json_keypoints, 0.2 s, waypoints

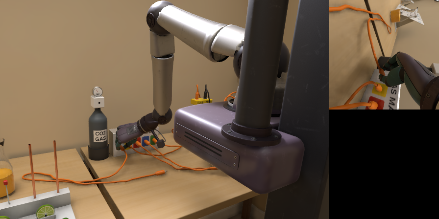R 604 112 836, 67 -1 -74, 3 100 1, 3, tips 16 34 124, 17 60 126, 7 45 63, -10 43 56, -22 42 51. Base. Camera -303 462 1253, 83 -50 -25, -51 -86 4
{"arm": {"points": [523.6, 113.6, 925.7, 603.5, 100.5, 836.4, 604.1, 123.7, 836.6], "thumb": [15.6, 34.3, 124.0], "index": [16.9, 59.6, 126.0], "middle": [6.7, 45.3, 62.6], "ring": [-10.1, 43.4, 55.7], "little": [-21.9, 41.9, 50.8]}, "base": [0.0, 0.0, 0.000]}

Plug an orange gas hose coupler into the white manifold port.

{"arm": {"points": [530.3, 114.0, 925.4, 610.3, 102.5, 836.0, 610.8, 122.5, 836.2], "thumb": [17.0, 46.9, 120.0], "index": [18.6, 44.2, 120.7], "ring": [-10.7, 43.2, 55.2], "little": [-21.4, 41.6, 51.1]}}
